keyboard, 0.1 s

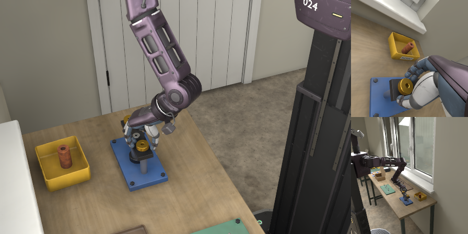R -81 826 857, 0 100 0, -95 0 32, 38, tips 13 14 104, 20 64 106, 5 65 105, -8 34 55, -18 33 50. Base. Camera 939, 0 65 76, 100 0 0

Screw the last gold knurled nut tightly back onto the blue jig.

> x3 thumb 0 4 0 index 0 -4 0 middle 0 -3 0
